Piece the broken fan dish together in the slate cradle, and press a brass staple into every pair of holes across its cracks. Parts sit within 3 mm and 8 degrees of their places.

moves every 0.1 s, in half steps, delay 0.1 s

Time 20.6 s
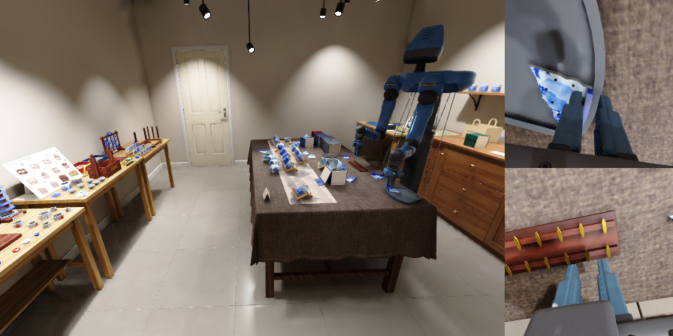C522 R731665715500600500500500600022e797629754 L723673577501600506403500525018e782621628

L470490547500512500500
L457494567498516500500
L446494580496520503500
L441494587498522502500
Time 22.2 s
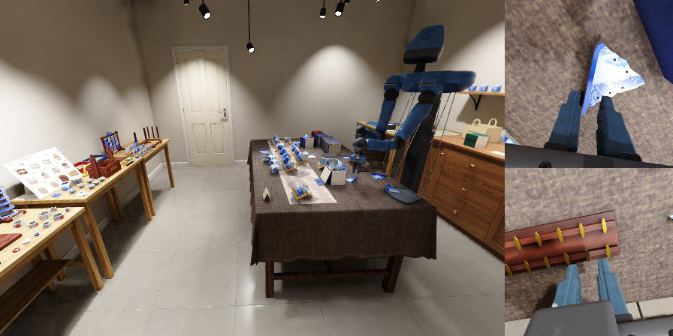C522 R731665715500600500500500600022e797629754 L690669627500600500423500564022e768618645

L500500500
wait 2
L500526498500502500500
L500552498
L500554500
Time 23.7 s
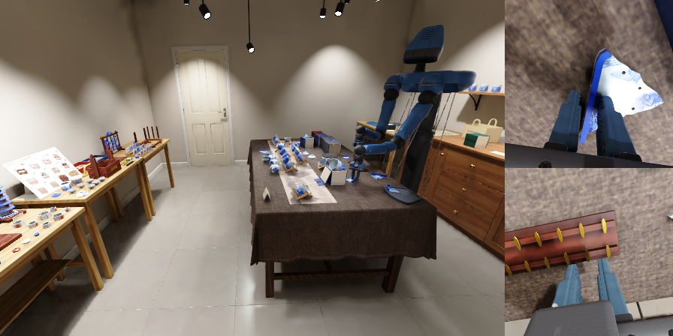C522 R731665715500600500500500600022e797629754 L690683627500600500425500566022e768618645

hold
hold
hold
hold
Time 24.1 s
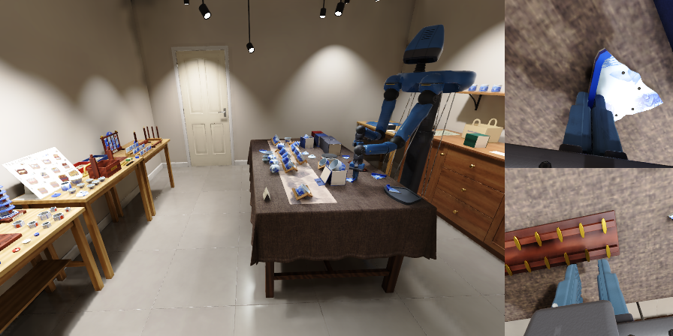C522 R731665715500600500500500600022e797629754 L690683627500600500425500566005e768618645

hold
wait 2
L500486500
L500472500
L500460502
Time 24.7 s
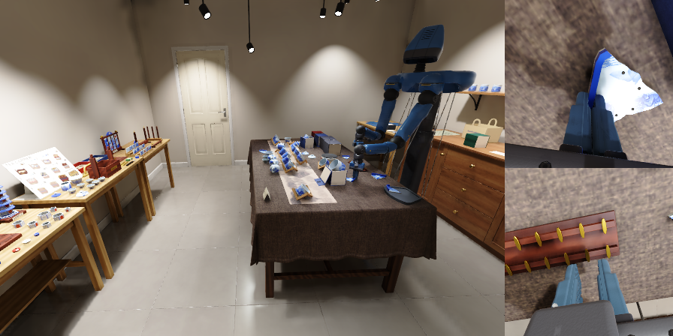C522 R731665715500600500500500600022e797629754 L690680627500600500425500566005e768618645

L506454499500496500500
L526460482500476500500
L549472463500452498500
L573486445502428498500
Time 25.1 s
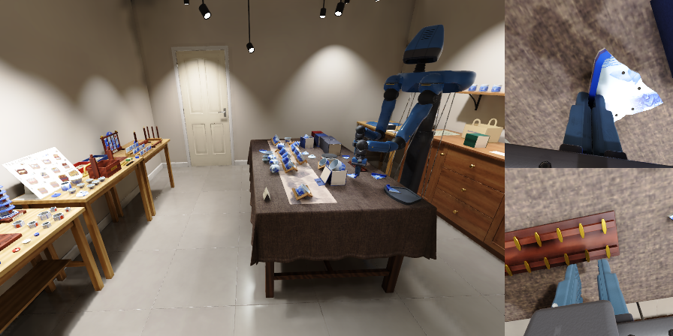C522 R731665715500600500500500600022e797629754 L694673624500600500417500555005e770619645

L588494435502412500500
L596500432502408498500
L595500430501408496500
L595500430501408496500
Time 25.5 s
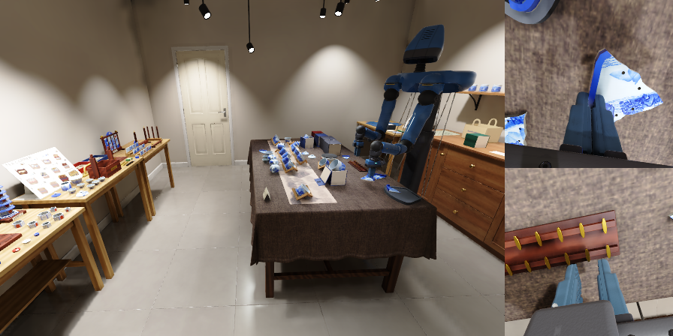C522 R731665715500600500500500600022e797629754 L716672608500600502401501484005e786626642

L595500430499406496500
L595500430499406496500
L592502433499408496500
L579508443499422496500
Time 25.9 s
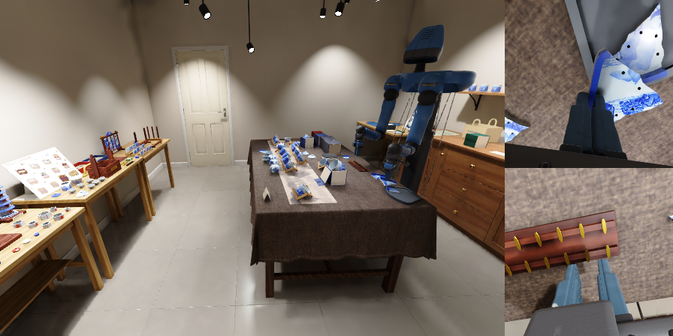C522 R731665715500600500500500600022e797629754 L734672595500600503430503429005e794628642

L560514455499442496500
L533512475500468498500
hold
hold
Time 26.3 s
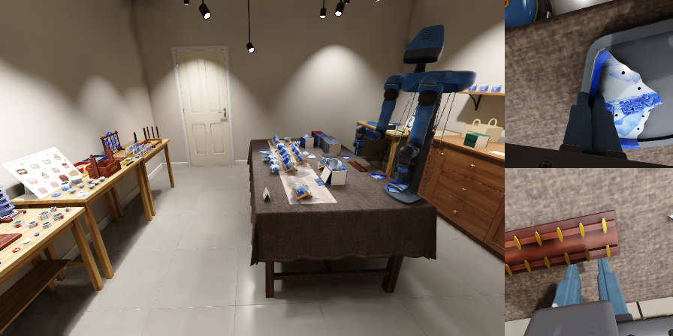C522 R731665715500600500500500600022e797629754 L745674587501600504460504408005e799629641

hold
hold
hold
L500500498500498500500
L500504498
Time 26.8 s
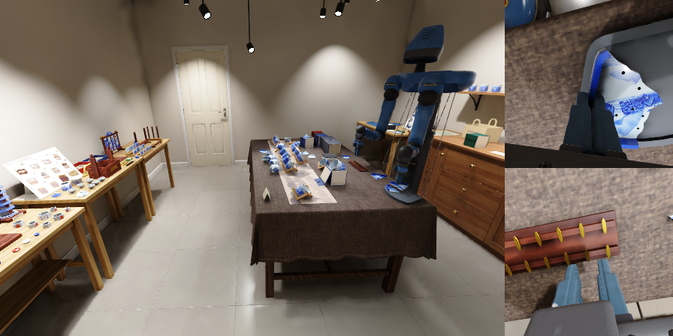C522 R731665715500600500500500600022e797629754 L745674587501600504461504408005e799629641

L500512500
L500516500
L500516500
L500512500
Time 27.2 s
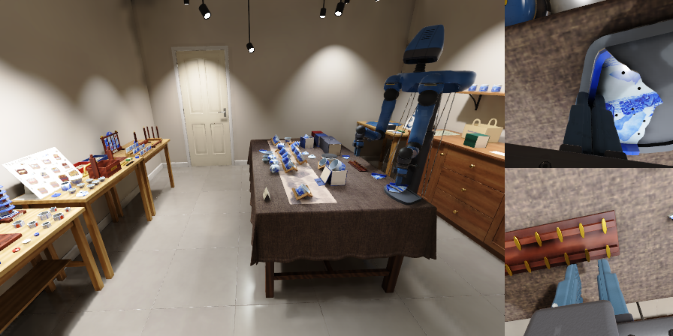C522 R731665715500600500500500600022e797629754 L744677587501600504461504408005e799629641

L500508500
L500502498
L498498498
L498498498
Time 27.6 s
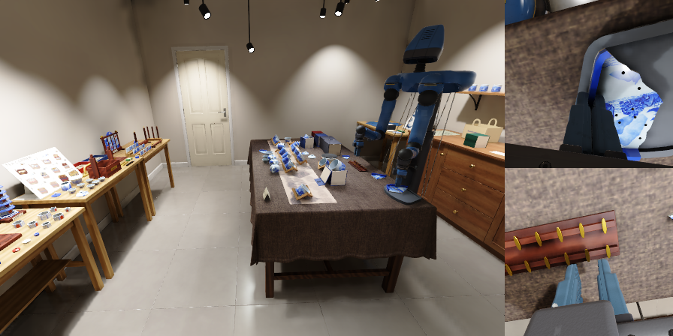C522 R731665715500600500500500600022e797629754 L744679586501600504461504408005e799629641

L498502498
L500504500498500500500
L500506502494500501500
L501508504492500503500
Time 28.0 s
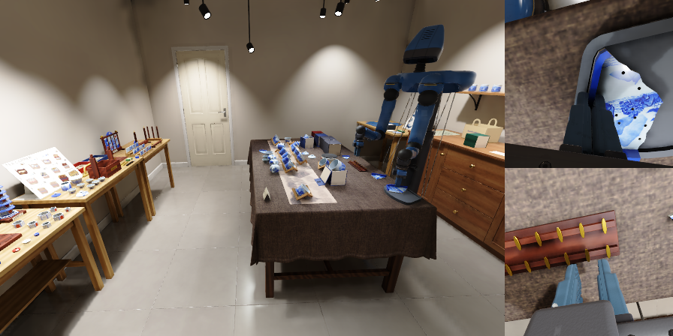C522 R731665715500600500500500600022e797629754 L744680586501600502461502408005e799629642

hold
hold
hold
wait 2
L500500500500500500513
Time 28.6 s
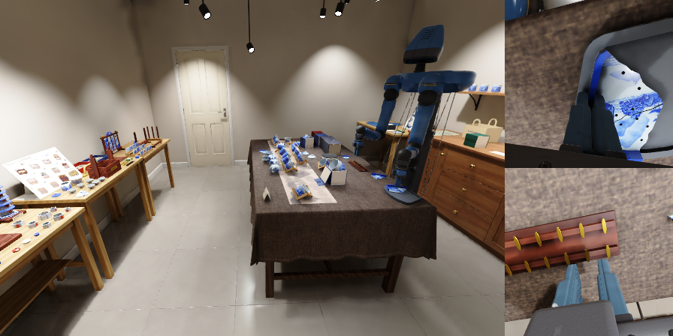C522 R731665715500600500500500600022e797629754 L744680587500600500461500408005e800629643

hold
hold
hold
hold
hold
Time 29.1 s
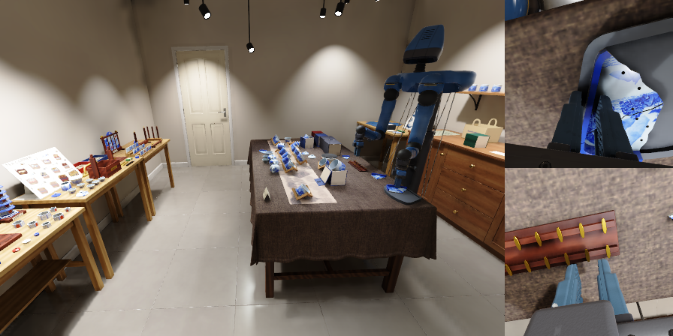C522 R731665715500600500500500600022e797629754 L744680586500600500461500408018e800629643

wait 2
R502500530 L502486500
R505502564500502500500 L502474500
R507502592 L500464502
R509502608500502500500 L500458502500500500504
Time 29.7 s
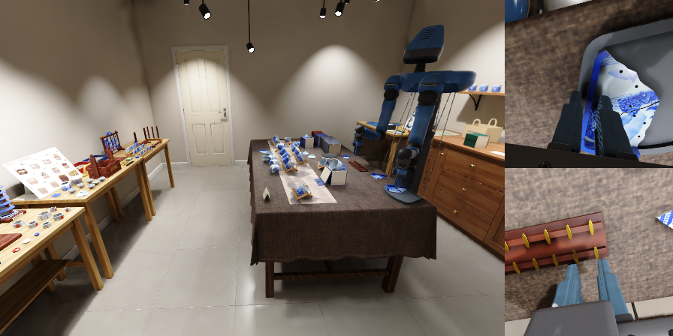C522 R732666722500600500500500600022e800630757 L744678586500600500461500408018e800629643

R510502616500504500500 L500462500
R510502616 L500470500
R508504616502502500500 L500484500
R508504616502504500500
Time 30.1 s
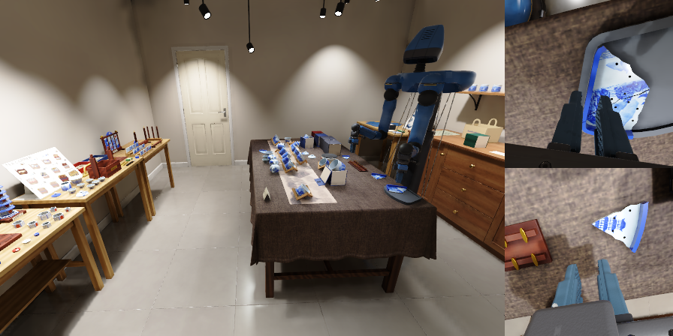C522 R734666750500600499502501600022e810631763 L744669587500600500461500408022e799629642

R508502616
R508502616502502500500
R508504618502504500500
R508504618
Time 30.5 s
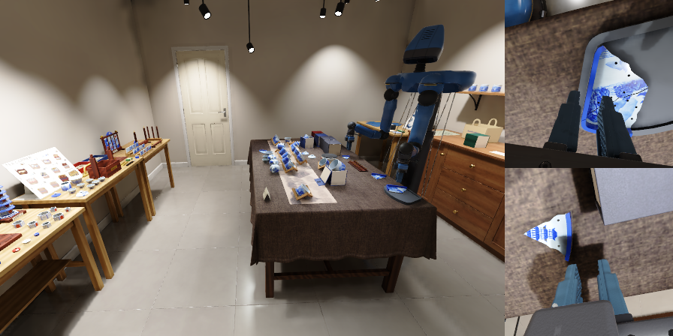C522 R736667772500600499504501600022e812631763 L744669587500600500461500408022e799629642

R508502618502502500500
R508502618502504500500
R508502618
R506502618502502500500 L500498500
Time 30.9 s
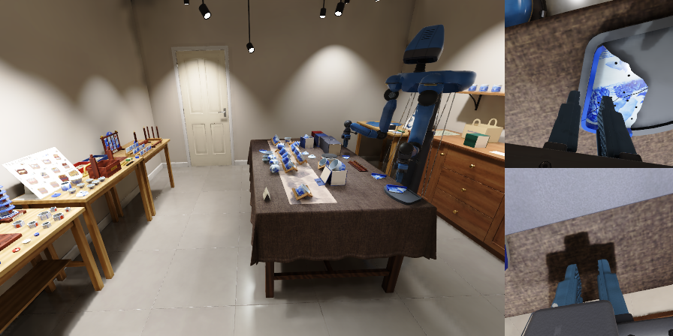C522 R738668801500600499507501600022e806630767 L744669587500600500461500408022e799629642

R506504618502504500500
R509504620
R509502620502502500500
R508502618502504500500
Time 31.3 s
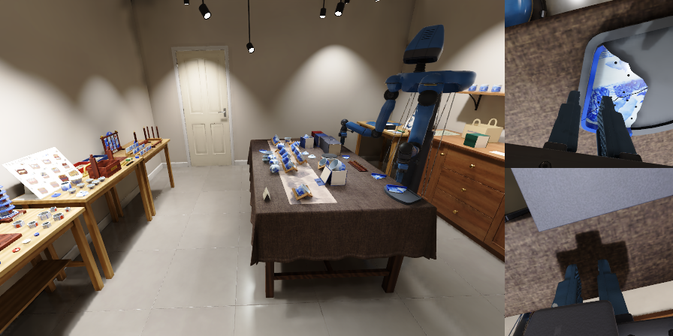C522 R741669827500600499509501600022e797628777 L744669587500600500461500408022e799629642

R506502618
R506502616502502500500
R506500600502502500500
R504500576502502500500
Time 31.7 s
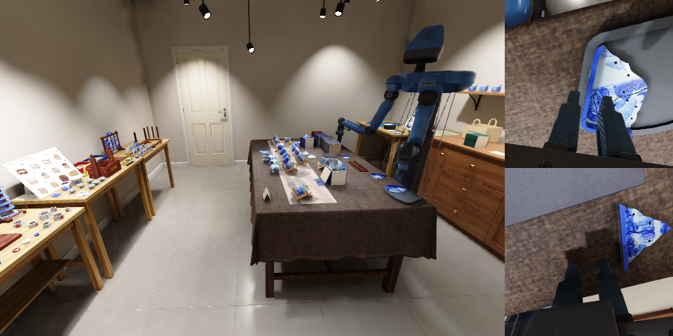C522 R743669852500600499511501599022e791623792 L744669587500600500461500408022e799629642

R502498542
hold
R500498500
hold
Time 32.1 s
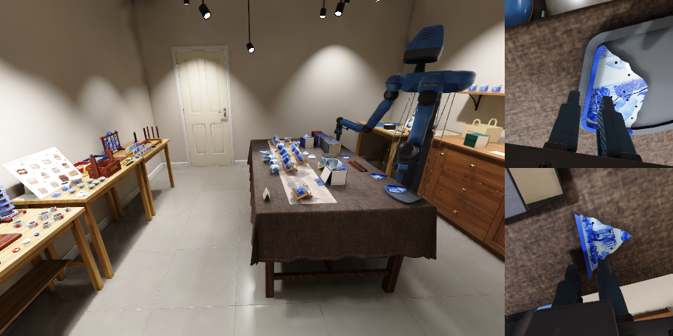C522 R743669859500600499512501599022e789622795 L744669587500600500461500408022e799629642

hold
hold
R499528496
R499552492
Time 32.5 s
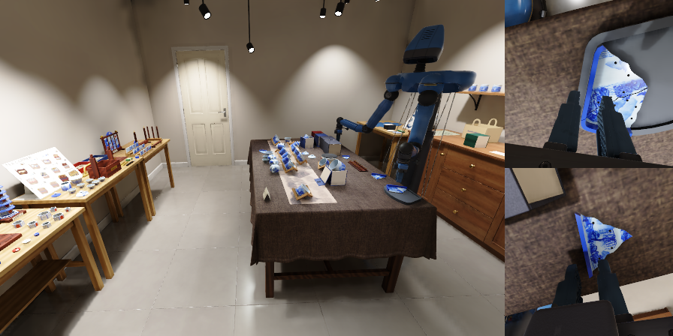C522 R743670859500600500512500599022e789622795 L744669587500600500461500408022e799629642

R499554494
R500542498
R500530500
R500520500
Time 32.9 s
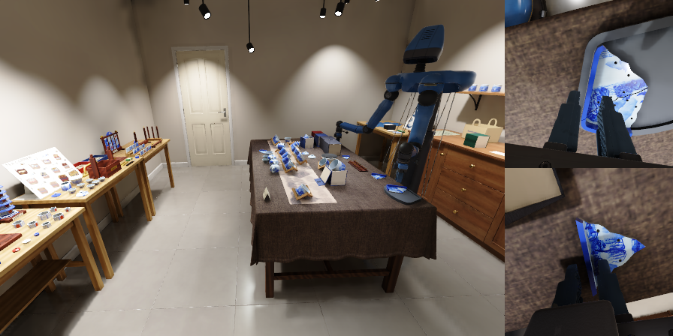C522 R743680858500600500512500599022e790623794 L744669587500600500461500408022e799629642

R500510500
hold
hold
R500500500500500502478
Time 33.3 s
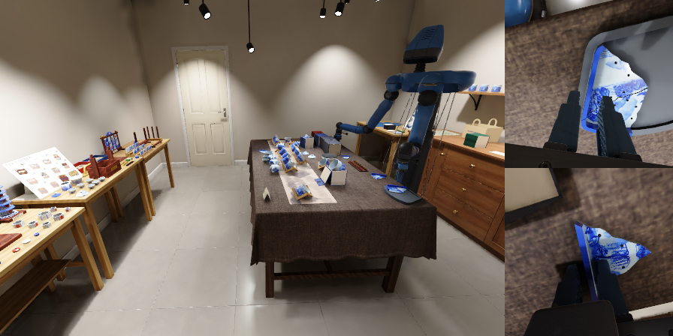C522 R743683858500600500512500599022e790623794 L744669587500600500461500408022e799629642

hold
hold
hold
hold
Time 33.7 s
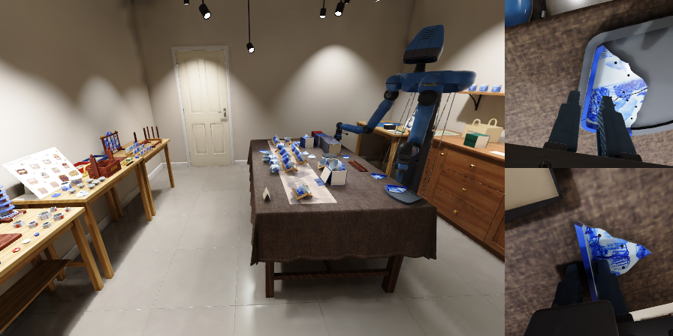C522 R743683858499600500512500599008e790623793 L744669587500600500461500408022e799629642

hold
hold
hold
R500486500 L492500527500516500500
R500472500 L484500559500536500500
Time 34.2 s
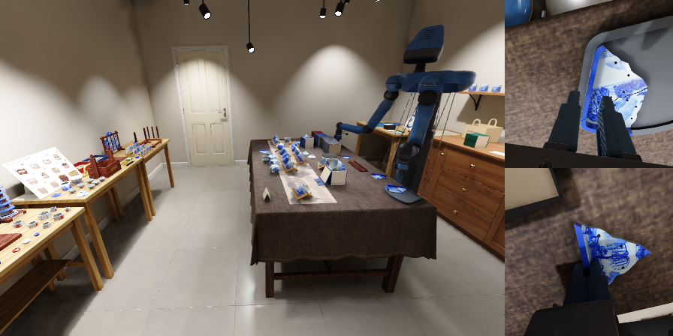C522 R743683858500600500512500599005e790623793 L744669587500600500459500409022e799629642

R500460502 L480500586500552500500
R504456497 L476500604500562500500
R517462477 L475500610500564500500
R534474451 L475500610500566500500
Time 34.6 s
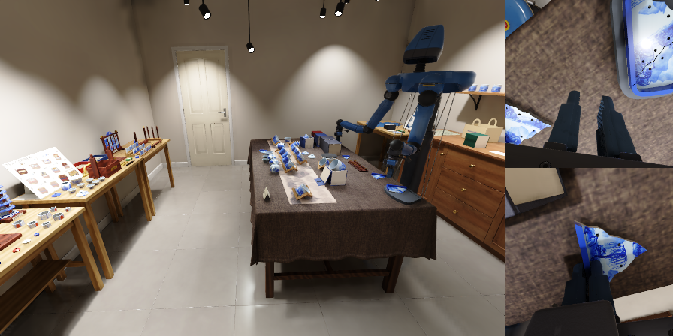C522 R744674857499600500512500599008e790623793 L739669607500600500426500433022e803630649

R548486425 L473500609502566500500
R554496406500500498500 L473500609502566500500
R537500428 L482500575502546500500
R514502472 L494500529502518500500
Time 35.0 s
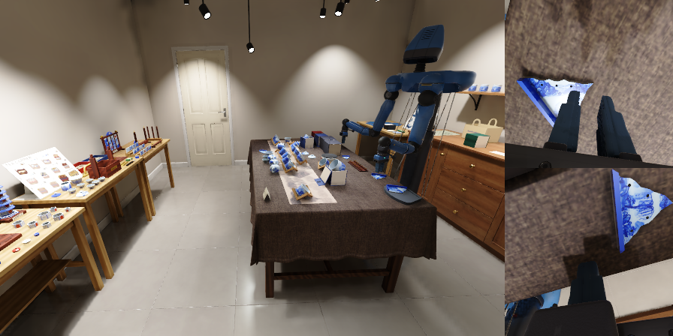C522 R754672840500600500512500599000e801629777 L733669632500600499403500477022e807631654

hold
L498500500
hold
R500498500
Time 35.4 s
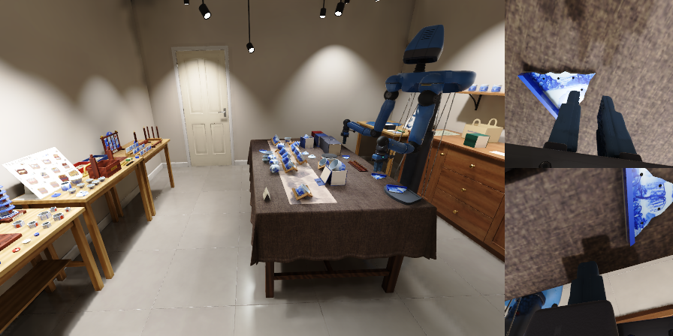C522 R754672839500600500512500599000e802629777 L733669632500600500402500478022e807631654

R498498502500500500522
R490496516
R478494533
R465492551
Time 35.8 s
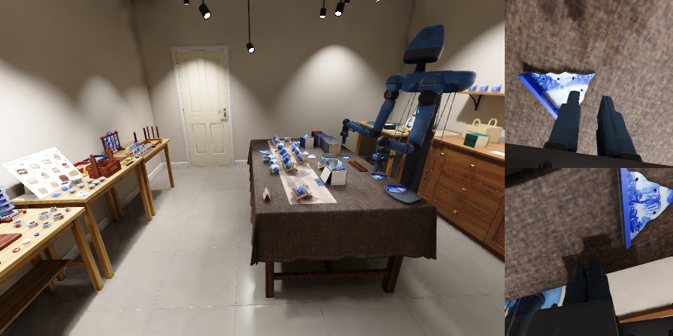C522 R753671842500600500512500599013e800629779 L733669632500600500402500478022e807631654

R458490560
R463490556
R474492542500502502500
R487494522
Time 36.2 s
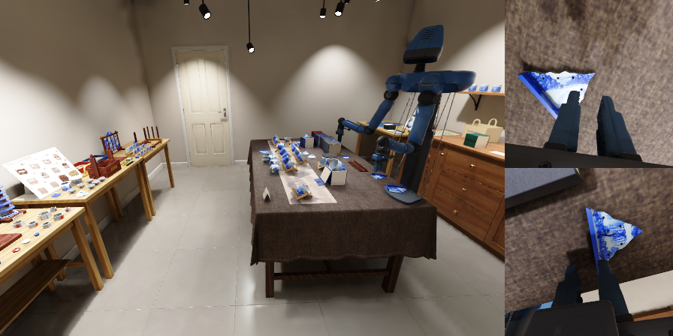C522 R744670854500600499512500599022e792625790 L733669632500600500402500478022e807631654

hold
R500498500
hold
hold
R500528500
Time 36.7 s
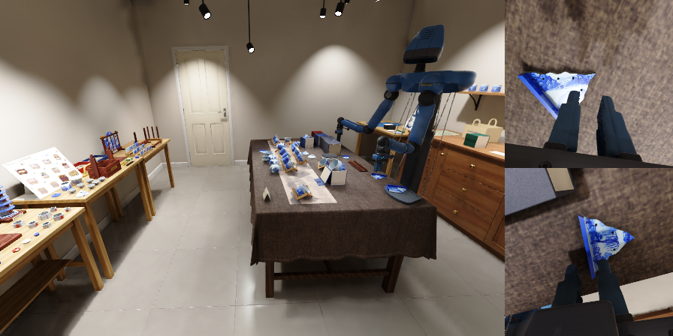C522 R743669855500600500513500599022e791623792 L733669632500600500402500478022e807631654

R500554498
R502554498
R500542500
R500532500
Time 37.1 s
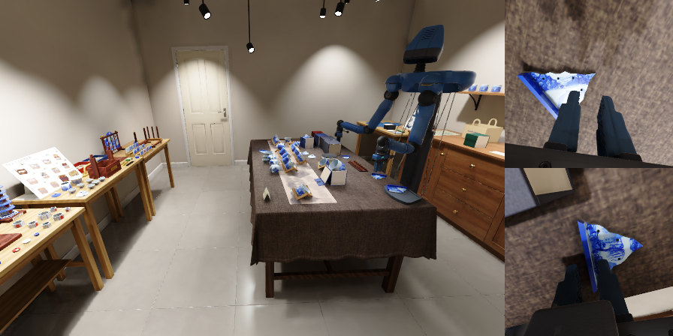C522 R743679855500600500513500599022e791624791 L733669632500600500402500478022e807631654

R500522500
R500510500
hold
hold
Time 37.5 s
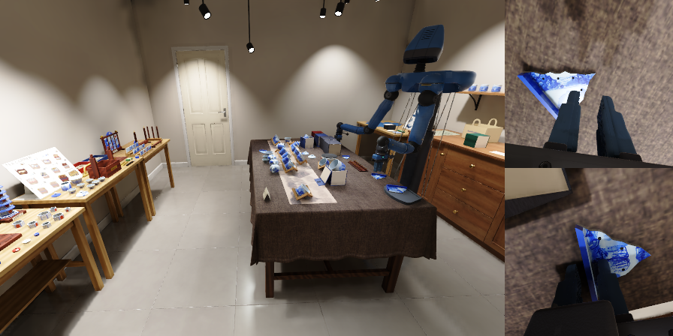C522 R743683855500600500513500599022e791624791 L733669632500600500402500478022e807631654

R500500500500498500478
hold
hold
hold
hold
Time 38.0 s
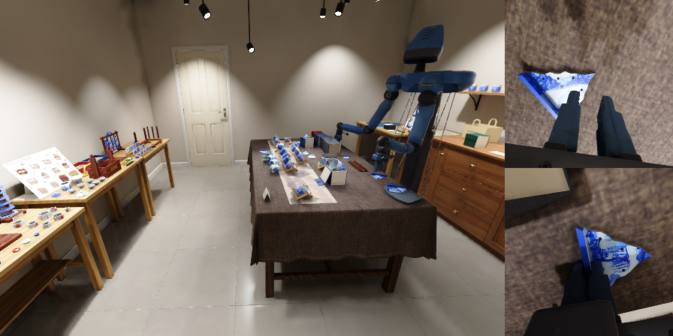C522 R743683855500600500512500599006e791624791 L733669632500600500402500478022e807631654

hold
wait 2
R502486500 L525500503
R502472500 L553500505
R502460500 L577498505
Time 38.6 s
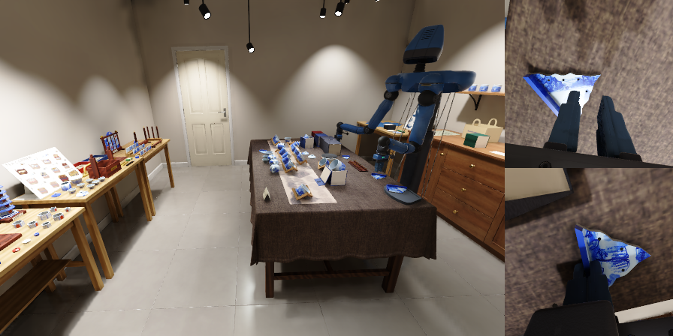C522 R743680855500600500512500599005e791624791 L738669633500600500402500478022e812631655

R503454495 L588498508
R511460474 L580500507
R521474445 L561500504
R531488417 L533500502500500500500
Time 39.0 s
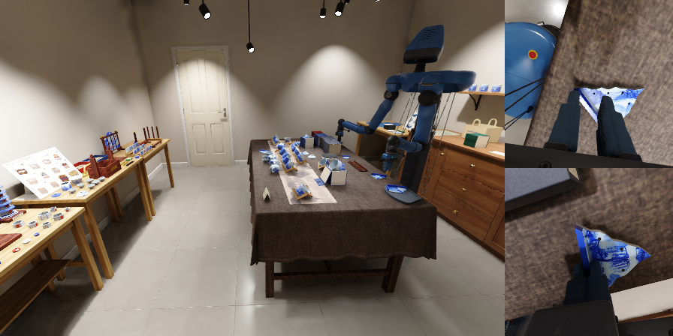C522 R746672849499600500512500599005e794626787 L755669634500600500402500478022e828629661

R537496400 L510502501
R536500392
R531500389
R527500389
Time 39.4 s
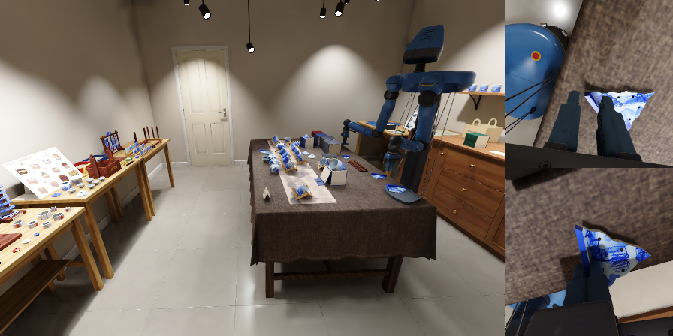C522 R753672826500600500512500599005e807630769 L757669634500600500402500478022e829629662

R525500390
R521502390
R517502387
R512500385
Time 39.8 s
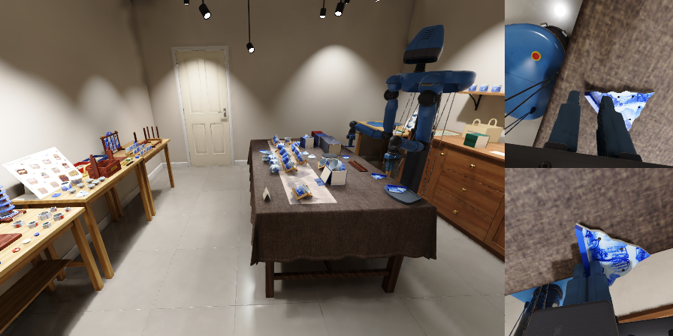C522 R758672802500600500512500599005e822630757 L757669634500600500402500478022e829629662

R508500386500498500500
R502502387500488500500
R499502387498474500500
R492502386498460500500
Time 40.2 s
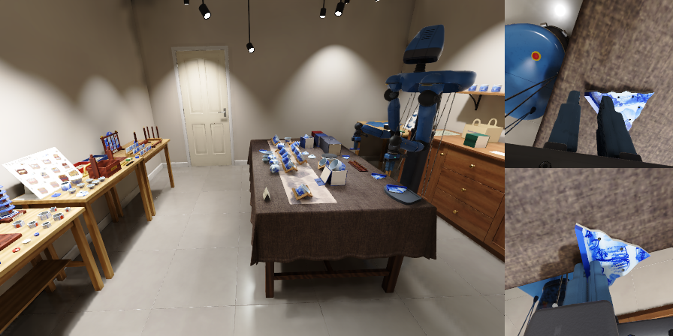C522 R759672777500600501502499600005e835628758 L757669634500600500402500478022e829629662

R488500387498450500500
R484500385498448498500
R478502386498448498500
R474502386498448500500
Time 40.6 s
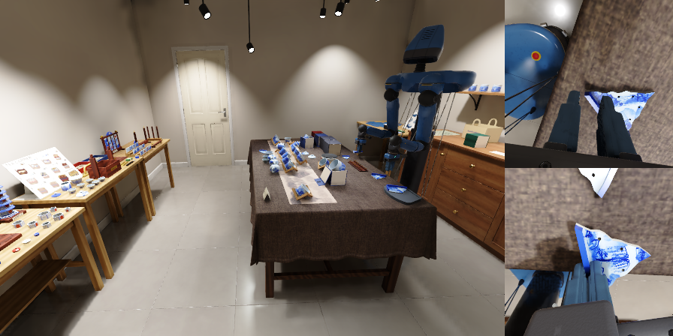C522 R756672752500600501465499594005e832628768 L757669634500600500402500478022e829629662

R470500387498450500500
R466500388498450500500
R462500388498448498500
R458500389498450498500
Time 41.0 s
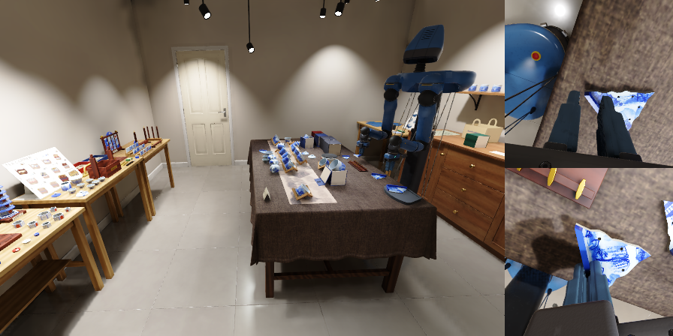C522 R749672728500600501432500574005e816631766 L757669634500600500402500478022e829629662

R455498391498450500500
R451498394498450500500
R449498396498454500500
R456496413498462500500
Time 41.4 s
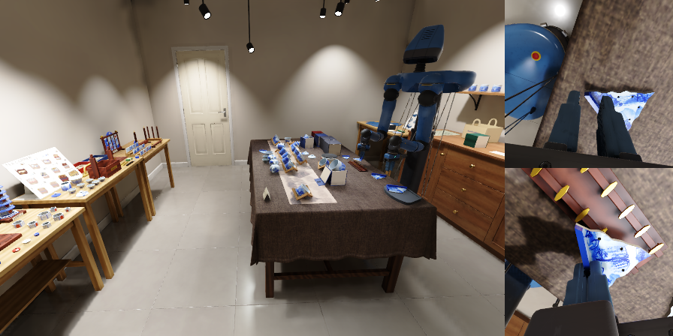C522 R738672705501600501410500544005e799629753 L757669634500600500402500478022e829629662

R467496434498470500500
R481498462500482502500
R492498489500494502500
hold
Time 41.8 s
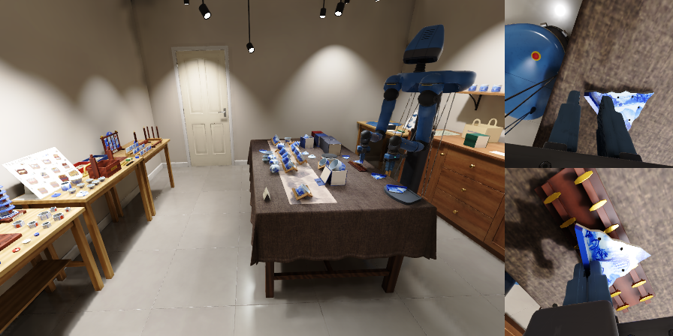C522 R734672696500600501405500531005e793627747 L756669634500600500402500478022e829629662

hold
hold
hold
hold
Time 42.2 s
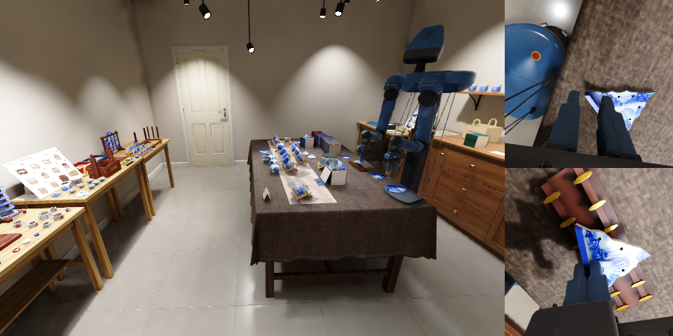C522 R734672696500600500405500531005e793627747 L757669634500600500402500478022e829629662

hold
B499503501
B497510503
B495520507
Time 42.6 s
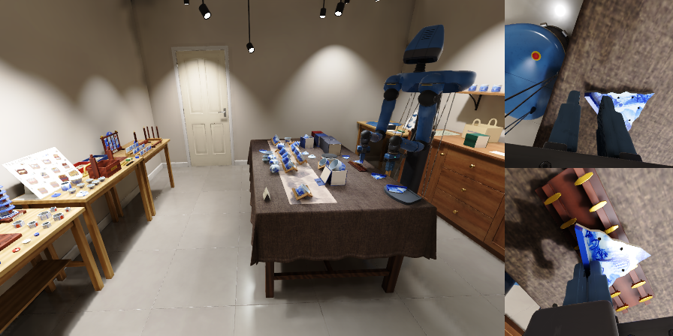C522 R734672694500600500405500531005e794627745 L757669633500600500402500478022e830629660

B493530510
B491537512
B489541513
B489541514
